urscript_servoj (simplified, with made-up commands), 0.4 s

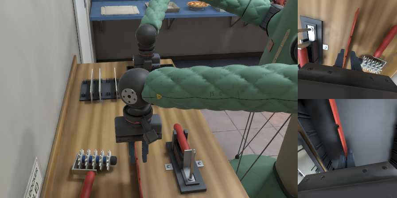R joints 110 20 -112 105 -75 71 -23, 702 73 889, 0 1 -100, -98 -20 0, 2. L joints -32 111 25 102 106 -77 -59, 694 607 941, 0 0 -100, 98 19 0, 20. Torso joints 541. Camera 645 1129 1436, 4 -86 -52, -100 -5 1
right: servoj([1.9128, 0.3479, -1.9519, 1.8252, -1.3155, 1.2341, -0.3960])
right: rq_move(249)
left: servoj([-0.5658, 1.9417, 0.4427, 1.7768, 1.8439, -1.3513, -1.0257])
left: rq_move(208)
set_torso([0.541])

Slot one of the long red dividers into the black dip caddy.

right: servoj([1.9024, 0.3438, -1.9608, 1.8253, -1.3298, 1.2275, -0.3911])
right: rq_move(255)
left: servoj([-0.5663, 1.9427, 0.4432, 1.7759, 1.8448, -1.3516, -1.0261])
